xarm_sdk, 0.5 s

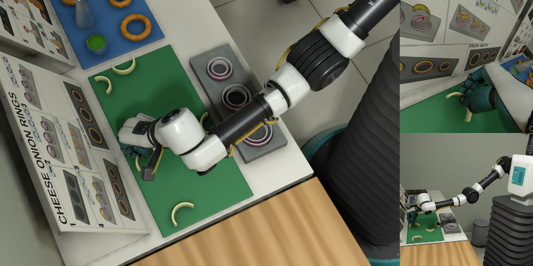R 616 -384 837, 0 0 -100, 37 -93 0, 0, tips 15 39 124, 24 54 125, 6 53 125, -10 40 62, -21 40 56. Base. Camera 863 93 2065, -28 -31 -91, -75 66 1
arm.set_servo_cartesian([616.0, -384.4, 837.1, 179.9, -0.1, 21.5])
arm.set_gripper_position(0)
arm.move_thumb(15.4, 39.0, 123.8)
arm.move_index(23.9, 54.1, 124.9)
arm.move_middle(6.5, 53.4, 124.7)
arm.move_ring(-10.2, 40.4, 62.3)
arm.move_little(-21.0, 40.0, 56.1)
base.move(0.0, 0.0, 0.0)

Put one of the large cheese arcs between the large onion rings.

arm.set_servo_cartesian([565.2, -351.2, 874.7, 179.9, -0.2, 38.7])
arm.move_thumb(16.1, 48.3, 121.1)
arm.move_index(22.8, 49.0, 122.9)
arm.move_middle(6.1, 49.0, 122.4)
arm.move_ring(-10.1, 41.3, 57.9)
arm.move_little(-20.9, 39.8, 52.9)
base.move(0.1, 0.1, 0.0)
